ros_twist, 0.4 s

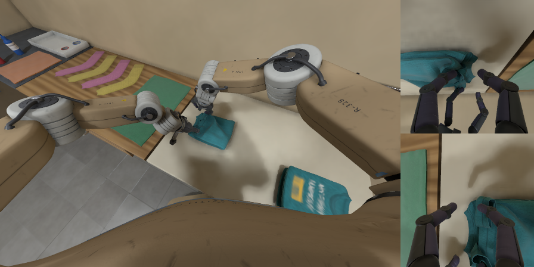R 570 -75 856, 47 2 -88, -54 -79 -30, 39, tips 0 -28 146, 0 28 147. L 466 -7 847, 45 -31 -84, 56 83 0, 40, tips 0 28 146, 0 -28 147. Base. Head -7 57. Camera 90 -8 1380, 53 -7 -84, -12 -99 0

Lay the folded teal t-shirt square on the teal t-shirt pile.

right_twist: {linear: {x: 0.007, y: 0.011, z: 0.052}, angular: {x: 0.05, y: -0.04, z: 0.00}}
right_gripper: {position: 0.039}
right_thumb: {thumb_x: 0.000, thumb_y: 0.000, thumb_z: 0.000}
right_index: {index_x: 0.000, index_y: 0.000, index_z: 0.000}
left_twist: {linear: {x: 0.006, y: 0.013, z: 0.051}, angular: {x: 0.00, y: 0.00, z: 0.00}}
left_gripper: {position: 0.040}
left_thumb: {thumb_x: 0.000, thumb_y: 0.000, thumb_z: 0.000}
left_index: {index_x: 0.000, index_y: 0.000, index_z: 0.000}
cmd_vel: {linear: {x: 0.000, y: 0.000}, angular: {z: 0.000}}
head: {pan: 0.00, tilt: 0.00}
